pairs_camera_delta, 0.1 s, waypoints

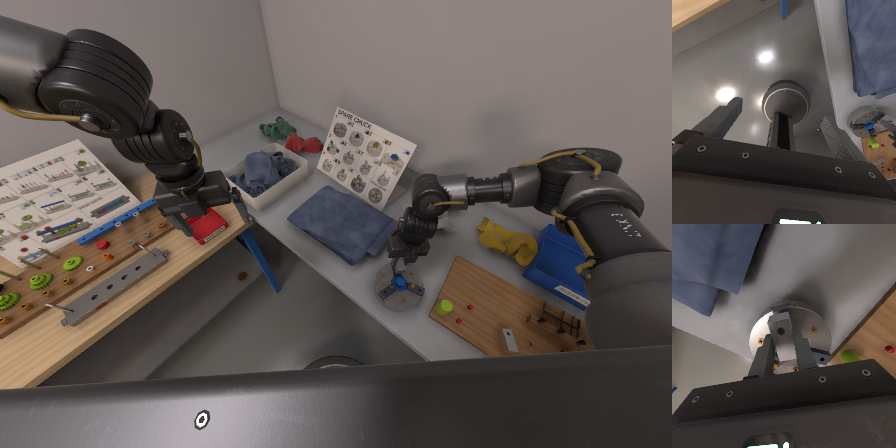R 205 121 720, 0 60 80, 100 -5 4, 26. L -259 0 489, 0 60 80, 96 -22 16, 110. Base. Camera 761, 0 -60 -80

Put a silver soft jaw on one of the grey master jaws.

R: position x=+0 y=+3 z=+2 rotation rx=+0.1 ry=+0.2 rz=+0.4 grip=-26 | L: position x=+0 y=+0 z=+0 rotation rx=+0.0 ry=-0.1 rz=-0.1 | base forward=+0 left=+0 turn_left=+0.0
